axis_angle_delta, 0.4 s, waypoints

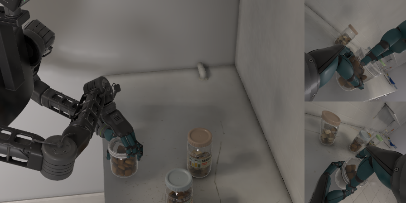R 404 130 155, 1 0 -100, 89 -45 1, 96, tips 14 -9 124, 22 103 125, 4 102 126, -13 99 122. L 398 132 102, 44 -89 -14, -90 -45 2, 91, tips 12 9 123, 19 -96 125, 2 -97 125, -13 -96 121. Base. Camera 981 -1034 1349, -29 73 -61, 94 35 -3

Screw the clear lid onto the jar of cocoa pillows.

right position: 0.0 -0.1 -0.6; rotation: -0.02 0.02 -1.00 17.8; gripper: 8.2; thumb: 0.5 3.6 0.3; index: -0.2 -1.8 0.3; middle: 0.0 -1.1 0.0; ring: 0.0 -0.3 0.0
left position: 0.1 0.0 0.3; rotation: 0.05 -0.74 0.67 0.5; gripper: 7.5; thumb: 0.7 -4.3 0.1; index: 0.0 2.6 0.0; middle: 0.2 1.5 -0.1; ring: 0.1 0.6 0.0
base: 0.0 0.0 0.0
